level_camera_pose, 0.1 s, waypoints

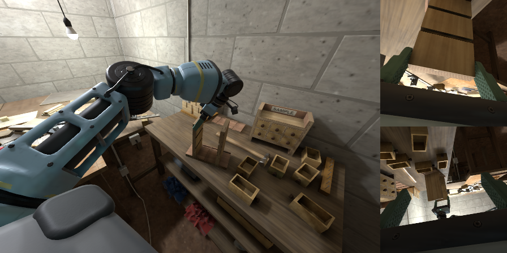R 508 233 24, -59 68 43, -59 0 -81, 110. L 45 308 485, -43 88 20, -41 0 -91, 93. Base. Head 31 35. Camera 1331, 0 57 82, 100 0 0
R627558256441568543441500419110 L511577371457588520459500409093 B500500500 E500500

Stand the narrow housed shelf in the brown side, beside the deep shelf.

L511577371457588520458500409083
